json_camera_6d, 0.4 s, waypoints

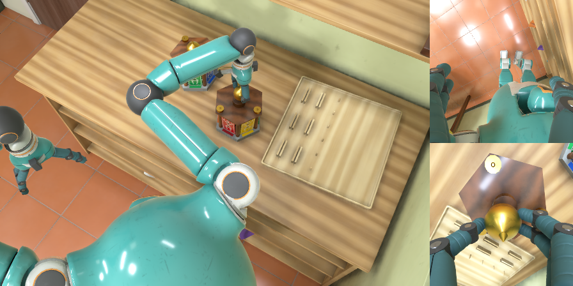R 84 -163 1270, 4 46 89, -23 -86 45, 41, tips 0 -29 145, 12 29 147, -12 29 146. L -392 71 966, 3 45 89, 88 -43 19, 126, tips 0 75 145, 12 -74 147, -12 -74 147. Base. Camera 1257, -3 -45 -89
{"right": {"position": [0.084, -0.163, 1.270], "rotation": [-0.973, 0.222, -0.068, -0.229, -0.862, 0.452], "gripper": 0.041, "thumb": [0.000, -0.029, 0.145], "index": [0.012, 0.029, 0.147], "middle": [-0.012, 0.029, 0.146]}, "left": {"position": [-0.392, 0.071, 0.966], "rotation": [-0.470, -0.782, 0.410, 0.882, -0.432, 0.187], "gripper": 0.126, "thumb": [0.000, 0.075, 0.145], "index": [0.012, -0.074, 0.147], "middle": [-0.012, -0.074, 0.147]}, "base": [0.000, 0.000, 0.000]}

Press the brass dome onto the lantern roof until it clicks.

{"right": {"position": [0.077, -0.165, 1.275], "rotation": [-0.973, 0.219, -0.073, -0.228, -0.864, 0.449], "gripper": 0.026, "thumb": [0.000, -0.007, 0.138], "index": [0.012, 0.011, 0.142], "middle": [-0.012, 0.011, 0.141]}, "left": {"position": [-0.392, 0.071, 0.965], "rotation": [-0.470, -0.782, 0.409, 0.882, -0.432, 0.187], "gripper": 0.126, "thumb": [0.000, 0.075, 0.145], "index": [0.012, -0.074, 0.147], "middle": [-0.012, -0.074, 0.147]}, "base": [0.000, 0.000, 0.000]}
